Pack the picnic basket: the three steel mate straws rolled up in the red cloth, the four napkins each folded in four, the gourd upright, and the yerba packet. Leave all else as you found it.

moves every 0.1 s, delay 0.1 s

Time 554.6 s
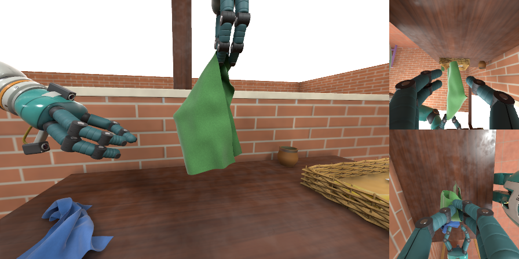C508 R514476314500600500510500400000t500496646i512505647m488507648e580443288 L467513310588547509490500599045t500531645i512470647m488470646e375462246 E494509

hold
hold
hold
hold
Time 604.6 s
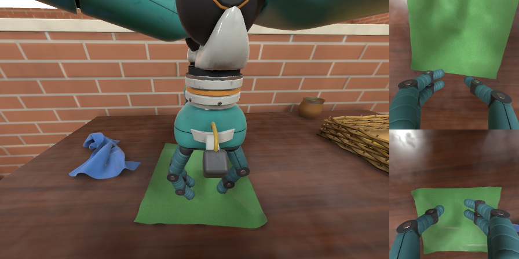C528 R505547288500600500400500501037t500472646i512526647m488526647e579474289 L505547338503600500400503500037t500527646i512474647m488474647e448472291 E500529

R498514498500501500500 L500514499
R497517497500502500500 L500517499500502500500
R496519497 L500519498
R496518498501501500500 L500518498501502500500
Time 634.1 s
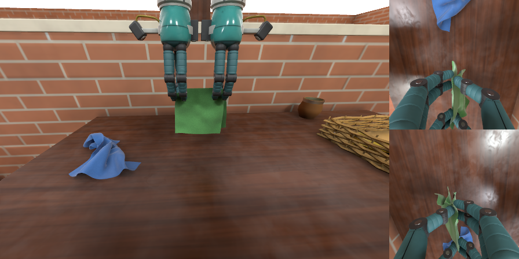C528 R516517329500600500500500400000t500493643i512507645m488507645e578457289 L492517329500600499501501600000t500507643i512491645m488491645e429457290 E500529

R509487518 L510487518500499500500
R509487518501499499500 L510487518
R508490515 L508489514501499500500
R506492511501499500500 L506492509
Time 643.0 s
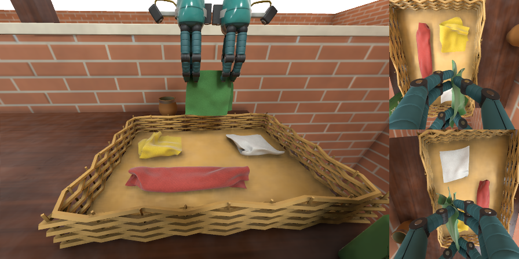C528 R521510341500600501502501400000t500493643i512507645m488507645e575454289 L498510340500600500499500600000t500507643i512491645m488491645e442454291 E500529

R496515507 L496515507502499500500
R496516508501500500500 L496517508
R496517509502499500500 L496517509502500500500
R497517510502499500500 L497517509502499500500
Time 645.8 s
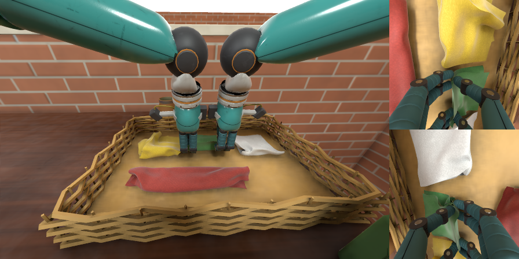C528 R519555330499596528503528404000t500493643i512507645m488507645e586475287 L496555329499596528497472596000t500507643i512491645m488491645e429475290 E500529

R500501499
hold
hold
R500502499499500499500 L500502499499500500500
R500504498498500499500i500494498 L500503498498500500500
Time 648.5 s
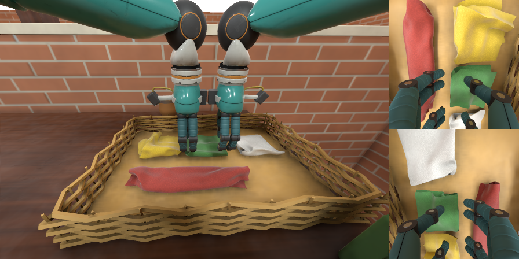C528 R519546325500600505504505400036t500473646i512526647m488526647e583470288 L496546324500600505497495600036t500527645i512474646m488474647e430472291 E500529

R500473503 L500473502497500500500
R499473504498500500500 L500473504
R500474505 L500474506498500500500
R500479505499500500500 L500479506
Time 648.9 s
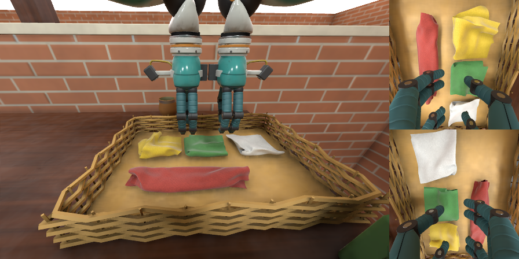C528 R519534326500600501503501400037t500473646i512526647m488526647e583465288 L496534326500600501497499600037t500527645i512474646m488474647e430466291 E500529

R500485505499500500500 L501486504499500500500
R500492503 L500493502
L500498501
hold
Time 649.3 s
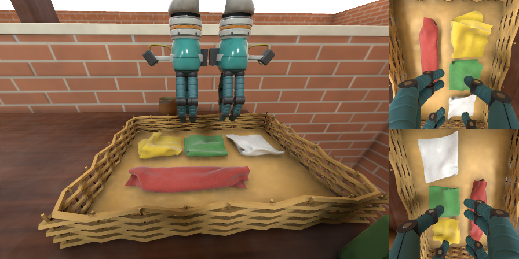C528 R519529328500600500503500400037t500473646i512526647m488526647e582462288 L496529327500600500497500600037t500527645i512474646m488474647e431463291 E500529

hold
hold
L498500501500496500500e498496500
L495501502500492500500e496496499
L491500504500487500500
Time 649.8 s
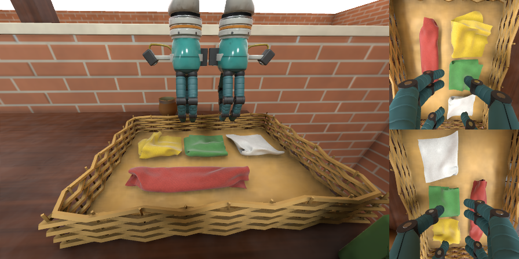C528 R519529328500600500503500400037t500473646i512526647m488526647e582462288 L496529328500600500495500600037t500527645i512474646m488474647e431462291 E500529

L489500506500483500500
L488501506500482500500
L489501506500482500500
L490501507500482500500
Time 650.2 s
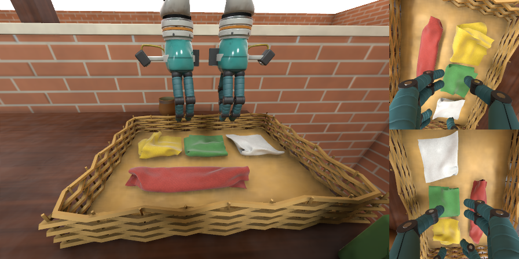C528 R519529328500600500503500400037t500473646i512526647m488526647e582462288 L491529330500600500472500596037t500527645i512474646m488474647e428462290 E500529

L491502507500482500500
L491502507500482500500
L492502507501482500500
L493501507501481500500e498497500
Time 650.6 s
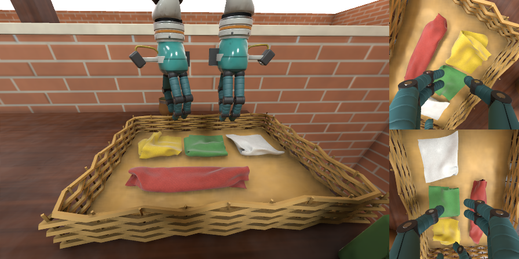C528 R519529328500600500503500400037t500473646i512526647m488526647e582462288 L487530333500600499446501584037t500527645i512474646m488474647e426463290 E500529

L494502507500481500500
L494503508500482500500
L494505508500482500500
L494505509500482500500
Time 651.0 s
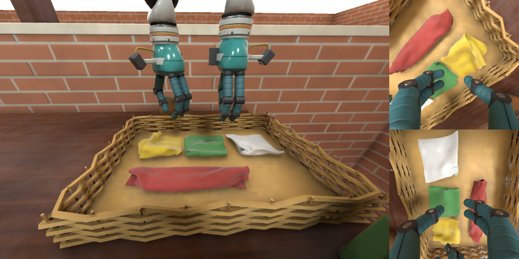C528 R519529328500600500503500400037t500473646i512526647m488526647e582462288 L484531336500600500425500566037t500527645i512474646m488474647e426463290 E500529

L495506509500482500500
L496508509500482500500
L496510509500482500500
L495511509500482501500
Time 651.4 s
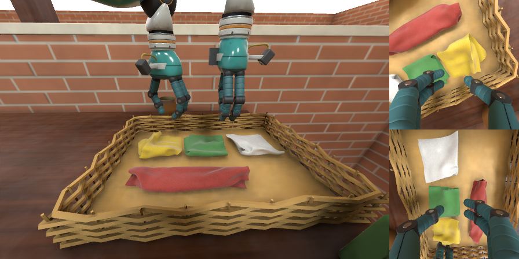C528 R519528328500600500503500400037t500473646i512526647m488526647e582462288 L482533340500600500409500542037t500527645i512474646m488474647e427465290 E500529

L496512509501482501500
L497514508501482500500e506505501
L498516508500483500500
L499521507500485500500
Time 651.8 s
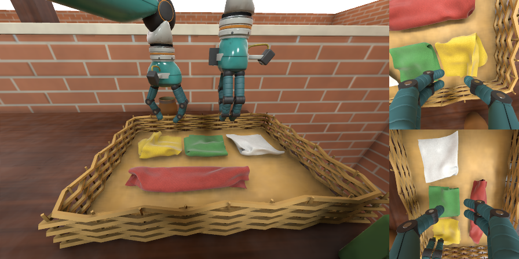C528 R519529328500600500503500400037t500473646i512526647m488526647e582462288 L480539344499600500401499515037t500527645i512474646m488474647e429468291 E500529

L500527505500489500500
L500525504501494500500
L500520502
L500511501
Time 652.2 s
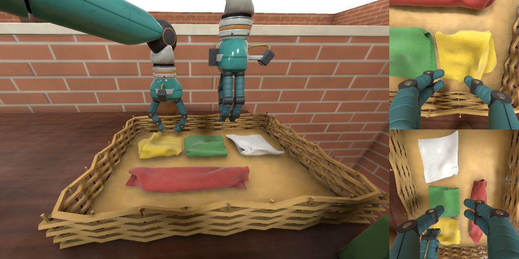C528 R519529328500600500503500400037t500473646i512526647m488526647e582462288 L480549346499600500400499498037t500527645i512474646m488474647e433474291 E500529

L500504500500500500500
hold
hold
L500505499
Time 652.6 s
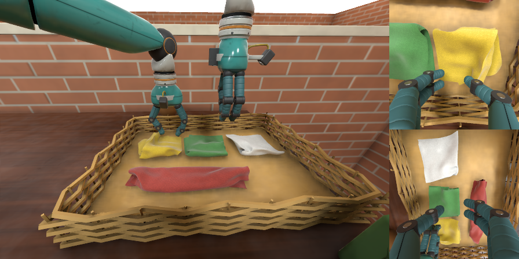C528 R519529328500600500503500400037t500473646i512526647m488526647e582462288 L479553346499600500400499498037t500527645i512474646m488474647e434476291 E500529

L500510499
L501512499
L501511499
L500507499
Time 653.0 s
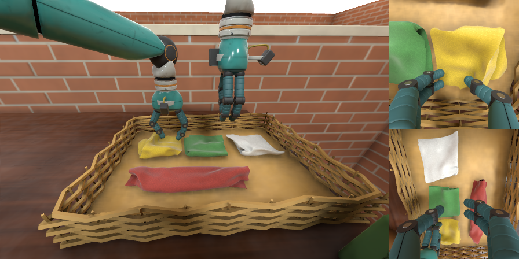C528 R519529328500600500503500400037t500473646i512526647m488526647e582462288 L480557346499600500400499498037t500527645i512474646m488474647e434478290 E500529

L500502500499500500500
hold
L500500500
hold
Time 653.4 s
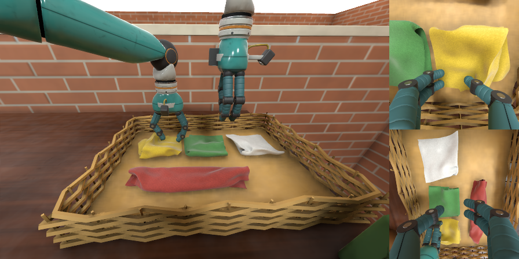C528 R519529328500600500503500400037t500473646i512526647m488526647e582462288 L480558346499600499400499498037t500527645i512474646m488474647e435479290 E500529

L500502500
L500503500
L500504500
L500504500
L500505500
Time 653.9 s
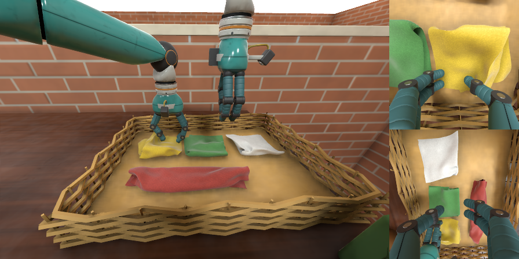C528 R519529328500600500503500400037t500473646i512526647m488526647e582462288 L480559346499600499400499498037t500527645i512474646m488474647e435480290 E500529

hold
hold
L499504500t500498500i500501500m500501500
L499504500500500499500t500493498i500505499m500505499
L499503500t500488497i500508498m500509498
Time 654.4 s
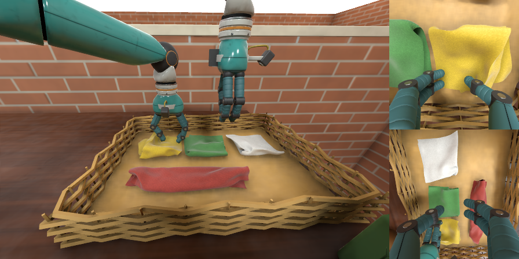C528 R519529328500600500503500400037t500473646i512526647m488526647e582462288 L480559346499600500400499498036t500528645i512474646m488474646e435480290 E500529

L500503500500500499500t500488497i500509498m500509498
Lt500490498i500508499m500508499
L500502500500500499500t500493499i500507499m500506499
L500502500500500498500t500494499i500506499m500506499
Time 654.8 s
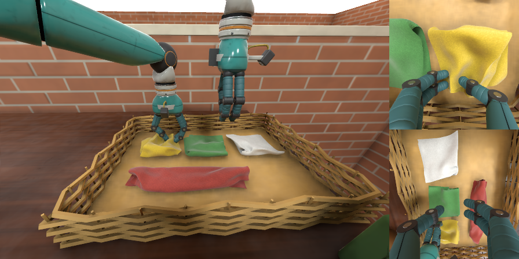C528 R519529328500600500503500400037t500473646i512526647m488526647e582462288 L480559346500600500400500498016t500516642i512483644m488483644e435480290 E500529

Lt500495499i500505499m500506499
L500503499t500495499i500505499
L500503499500500499500t500496499m500505499
Lt500496499i500504499m500505499
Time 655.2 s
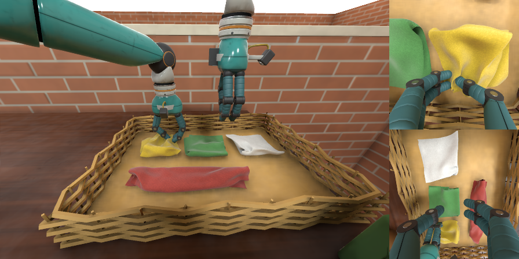C528 R519529328500600500503500400037t500473646i512526647m488526647e582462288 L480559346502600500400502498005t500510641i512488644m488488644e434480290 E500529

L499504500500500499500
Li500504500m500505499
L499504499499500499500t500496500
Lm500505499
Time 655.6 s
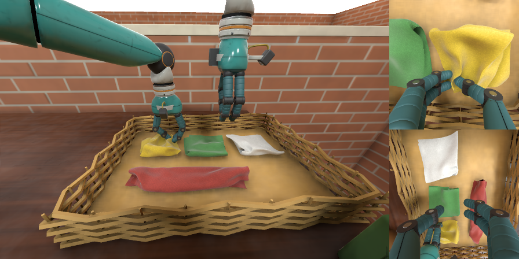C528 R519529328500600500503500400037t500473646i512526647m488526647e582462288 L480559346503600500400503498003t500509641i512489644m488489644e433481290 E500529

Li500505499m500506499
L499504499500500499500t500495499
Li500506498m500507498
Lt500494498i500506498
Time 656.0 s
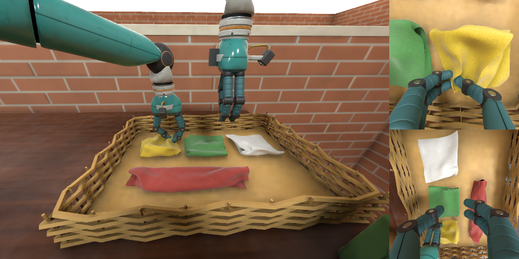C528 R519529328500600500503500400037t500473646i512526647m488526647e582462288 L480559346505600500400505498002t500509642i512490645m488489645e432481290 E500529

hold
Lm500507498
hold
Li500507498
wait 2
R502499500 L498499499t500494498
R504497499 L498492498
R506494498500501501500 L498483498500499501500t500493498m500507498
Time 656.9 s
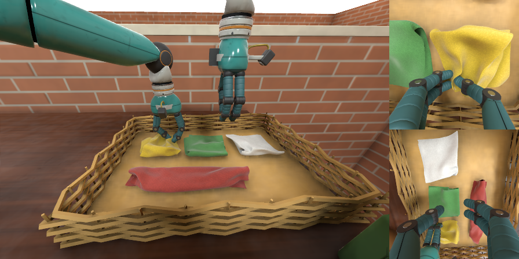C528 R520529328500600500503500400037t500473646i512526647m488526647e582462288 L480559346505600500400505498001t500508643i512490645m488490645e432480290 E500529

R507493497500502502500 L498475497502499501500i500507498
R506494495500505505500 L498473495504498501500t500493497m500507497
R504495494500508507500e519497493 L497475492505496502500t500492497i500508497
R503495494501509508500e520497492 L497476491506496502500m500508497
